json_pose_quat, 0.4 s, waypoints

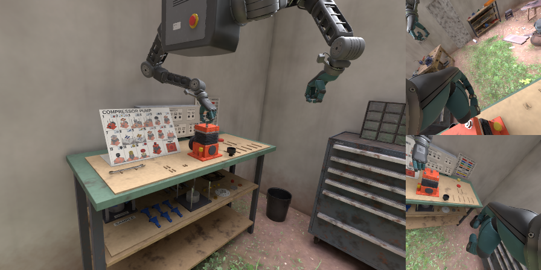R 295 -379 382, 0 1 -100, 65 76 0, 7, tips 17 31 106, 18 62 107, 7 44 74, -10 40 66. L 144 76 229, -1 1 -100, -3 100 1, 3, tips 19 -34 106, 19 -58 107, 7 -45 62, -10 -43 56. Base. Camera -588 -672 425, 67 70 -24, 73 -68 6
{"right": {"position": [0.295, -0.379, 0.382], "rotation": [0.002, -0.345, -0.939, -0.003], "gripper": 0.007, "thumb": [0.017, 0.031, 0.106], "index": [0.018, 0.062, 0.107], "middle": [0.007, 0.044, 0.074], "ring": [-0.010, 0.040, 0.066]}, "left": {"position": [0.144, 0.076, 0.229], "rotation": [0.005, 0.017, -1.000, -0.003], "gripper": 0.003, "thumb": [0.019, -0.034, 0.106], "index": [0.019, -0.058, 0.107], "middle": [0.007, -0.045, 0.062], "ring": [-0.010, -0.043, 0.056]}, "base": [0.000, 0.000, 0.000]}

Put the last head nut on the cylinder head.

{"right": {"rotation": [0.004, -0.345, -0.939, -0.004], "thumb": [0.016, 0.032, 0.106], "middle": [0.007, 0.044, 0.073]}, "left": {"position": [0.181, 0.087, 0.254], "rotation": [0.004, 0.251, -0.968, -0.001], "gripper": 0.001, "thumb": [0.018, -0.039, 0.103], "index": [0.019, -0.053, 0.105]}, "base": [-0.001, 0.000, 0.000]}
